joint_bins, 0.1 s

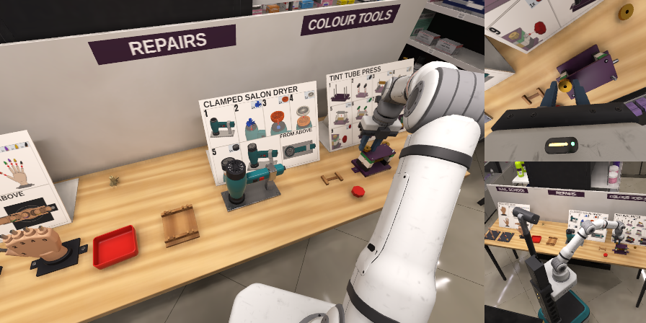R joints 11 43 77 0 60 160, 689 -119 97, 0 -1 -100, 16 -99 1, 31. Torso joints 479. Base. Camera 1 170 669, 65 17 -74, 25 -97 0

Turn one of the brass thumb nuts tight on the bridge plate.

128 128 128 128 127 86 94 128 128 128 128
